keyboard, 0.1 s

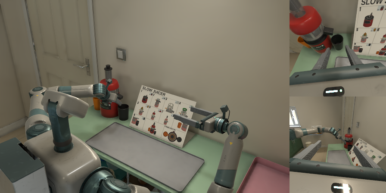R 195 652 1090, -75 7 66, 67 14 73, 128. L -192 862 1573, 27 68 68, 92 2 -38, 60. Camera 1057, 0 46 89, 100 -1 0

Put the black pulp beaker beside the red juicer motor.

esc
